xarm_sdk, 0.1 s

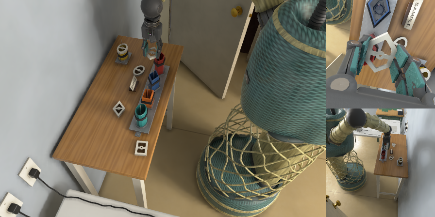R 591 -203 1010, 1 0 -100, 98 -22 1, 49. Base. Camera 539 725 1811, 0 -60 -80, -100 -1 1
arm.set_servo_cartesian([591.2, -203.1, 1010.3, 179.5, -0.2, 77.4])
arm.set_gripper_position(372)
base.move(0.0, 0.0, 0.0)

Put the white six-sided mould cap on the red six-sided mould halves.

arm.set_servo_cartesian([566.0, -226.4, 1009.0, 179.8, 0.2, 77.9])
arm.set_gripper_position(329)
base.move(0.1, 0.0, 0.0)
